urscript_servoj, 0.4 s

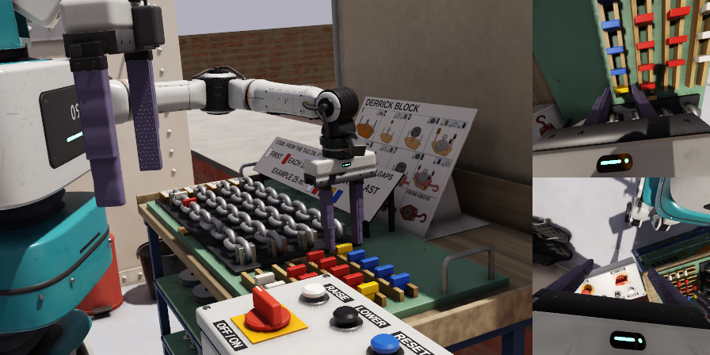R joints 144 58 -101 121 -47 105 -113, 290 -235 329, 0 0 -100, 0 100 0, 128. L joints 87 47 -91 87 -92 86 -22, 517 279 60, 0 0 -100, -89 -47 0, 48. Torso joints 380. Base. Camera 470 -797 454, -8 97 -24, 99 7 -8
servoj([2.5051, 1.0066, -1.7611, 2.1168, -0.8264, 1.8241, -1.9808]) # right
rq_move(0) # right
servoj([1.5110, 0.8246, -1.5948, 1.5204, -1.6083, 1.5025, -0.3889]) # left
rq_move(160) # left
set_torso([0.380])
set_base([0.000, 0.000, 0.0000])

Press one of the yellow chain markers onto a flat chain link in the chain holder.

servoj([1.4942, 0.8226, -1.5999, 1.5160, -1.6187, 1.4845, -0.3909]) # left
rq_move(240) # left
set_base([0.000, 0.000, -0.0003])
